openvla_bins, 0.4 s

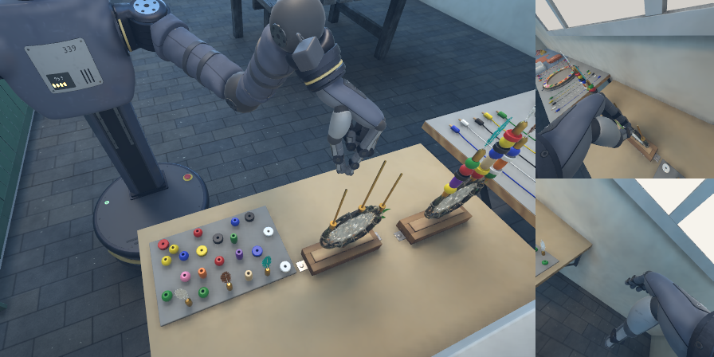R -519 71 354, -2 63 77, 41 71 -57, 96, tips 15 -12 123, 21 106 124, 4 106 125, -13 107 122, -28 104 102. L 128 -19 445, -6 86 51, -99 -12 8, 0, tips 15 -40 124, 17 -51 126, 6 -44 68, -10 -41 61, -21 -40 55. Base. Camera 1362, 2 -63 -77

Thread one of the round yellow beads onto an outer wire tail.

128 128 128 128 128 128 255 128 128 128 128 128 128 128 128 128 128 128 128 128 128 128 80 150 148 128 136 138 55 128 146 129 126 107 130 128 128 133 128 129 132 127 128 130 128 128 128
